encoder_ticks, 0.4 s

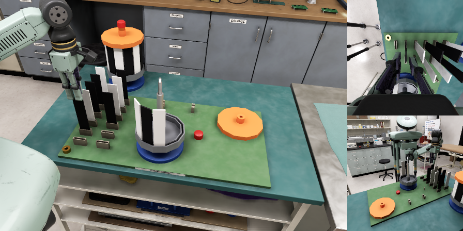R joints -71 111 60 105 60 111 38, 616 90 200, -1 -1 -100, 99 12 -1, 21. Torso joints 601. Base. Camera 43 -368 693, 73 19 -65, 27 -96 3
1236,3306,2736,3245,2728,3305,2481,21,601,0,0,2048

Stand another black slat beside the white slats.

1233,3305,2738,3244,2736,3308,2488,21,601,0,0,2048
